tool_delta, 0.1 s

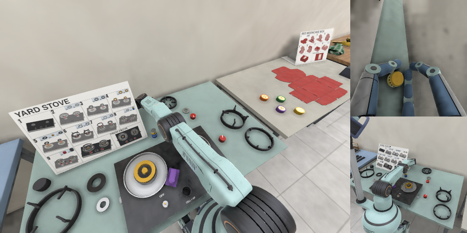R -420 662 606, -90 44 2, -7 -19 98, 15, tips 0 -26 147, 9 5 147, -9 5 146. Base. Head -28 49. Camera 684, 0 76 65, 100 0 0

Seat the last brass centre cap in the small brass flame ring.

R498500501500500500506i500500500m491500502 B500500500
